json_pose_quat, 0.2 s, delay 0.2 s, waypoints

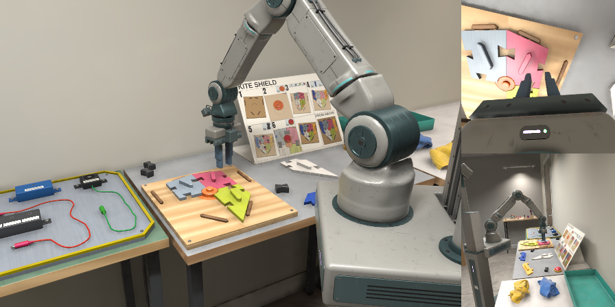R 439 -346 78, 0 0 -100, -60 -80 0, 28. Base. Camera 238 807 569, 14 -92 -37, -99 -15 -1
{"arm": {"position": [0.439, -0.346, 0.078], "rotation": [0.002, -0.948, 0.319, 0.000], "gripper": 0.028}, "base": [0.000, 0.000, 0.000]}

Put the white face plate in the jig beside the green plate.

{"arm": {"position": [0.326, -0.416, 0.078], "rotation": [0.003, -0.937, 0.348, -0.001]}, "base": [0.001, 0.000, 0.000]}
